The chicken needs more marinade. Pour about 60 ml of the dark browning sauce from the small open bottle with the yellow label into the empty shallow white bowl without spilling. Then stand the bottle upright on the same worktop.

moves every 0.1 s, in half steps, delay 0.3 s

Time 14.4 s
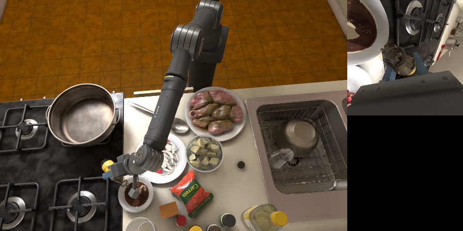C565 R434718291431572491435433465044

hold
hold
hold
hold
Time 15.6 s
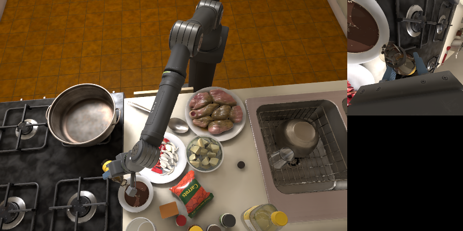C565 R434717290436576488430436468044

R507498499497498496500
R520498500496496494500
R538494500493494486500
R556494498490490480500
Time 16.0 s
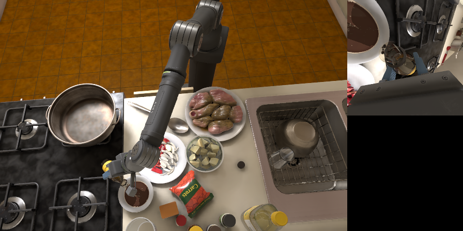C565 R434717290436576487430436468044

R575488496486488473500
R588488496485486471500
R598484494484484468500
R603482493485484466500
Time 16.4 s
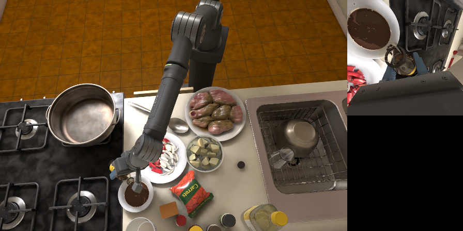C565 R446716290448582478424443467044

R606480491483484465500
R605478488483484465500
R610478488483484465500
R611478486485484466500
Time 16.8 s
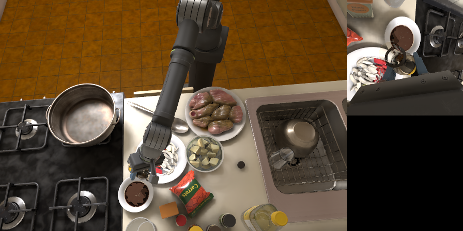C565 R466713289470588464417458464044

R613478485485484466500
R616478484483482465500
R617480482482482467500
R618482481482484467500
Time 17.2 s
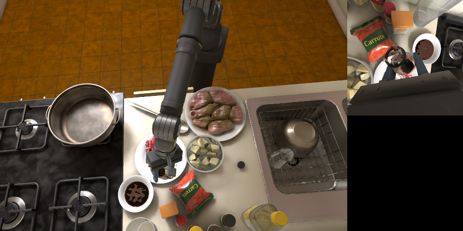C565 R485709286493588453413471460044

R621488478483484465500
R618492476485484466500
R611502475485484471500
R607512475486486473500
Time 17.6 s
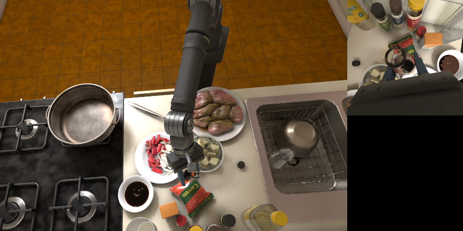C565 R513705282522579443414488451044

R588530478492492480500
R572542479494496488500
R549554486
R529556490
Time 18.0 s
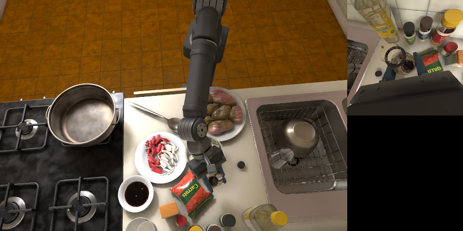C565 R534707277540569439417499444044

R513548495
R508540497
R501530498
R500526500
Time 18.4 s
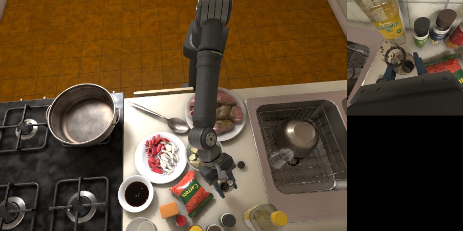C565 R541718275542567439417500444044

R498516499
R500512500
hold
hold
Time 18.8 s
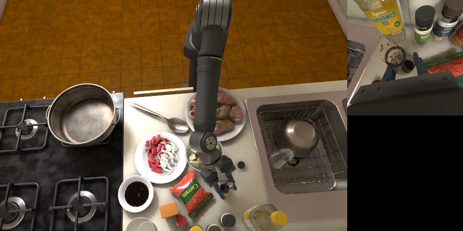C565 R541723275542567439417500444044

hold
R500502500500498500530
hold
hold
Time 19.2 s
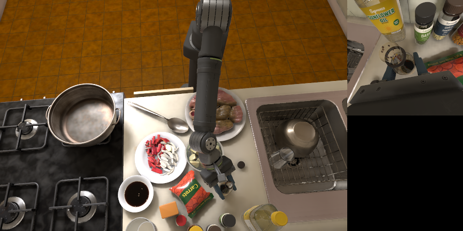C565 R541724275542567438417500444044

hold
hold
hold
R496496503
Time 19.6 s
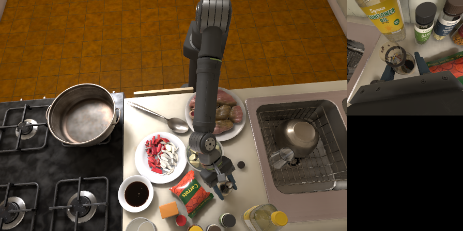C565 R541724275542567439418500443061

R494490508
R486476520
R478460532
R470440544
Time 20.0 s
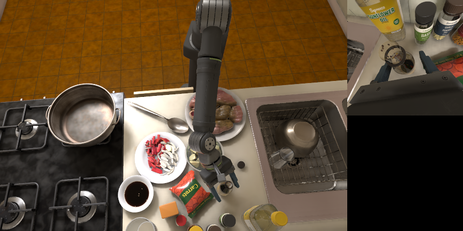C565 R541724275542567439418500443074

R467426551
R464414552
R466404548
R472408540
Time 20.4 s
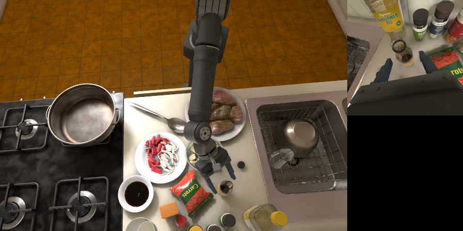C565 R536714282542567439418500443074

R480418528
R490438517
R493458510
R496476505
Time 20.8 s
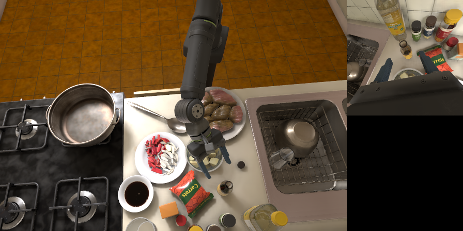C565 R530696291542567439418500443074

R497490501
hold
hold
hold
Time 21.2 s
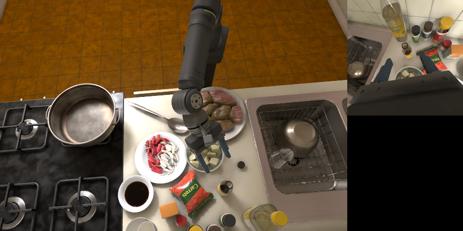C565 R528688293542567439418500443074

hold
hold
hold
hold
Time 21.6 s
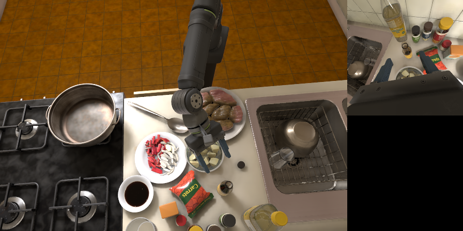C565 R528688293542567439418500443074

hold
hold
hold
hold
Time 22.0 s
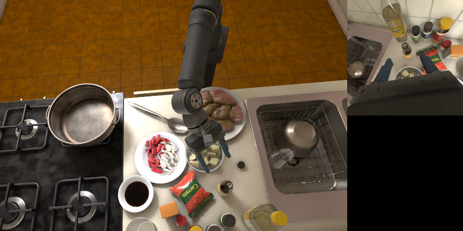C565 R528688293542567439418500443074

hold
hold
hold
hold
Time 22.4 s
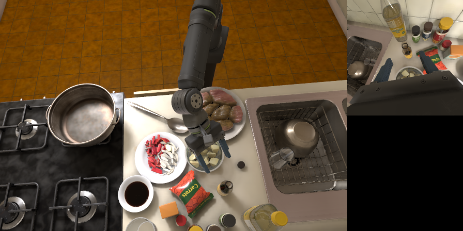C565 R528688293542567439418500443074

hold
hold
hold
hold
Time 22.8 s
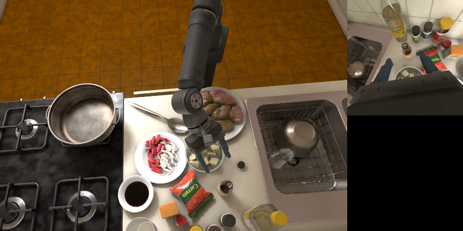C565 R528688293542567439418500443074

done
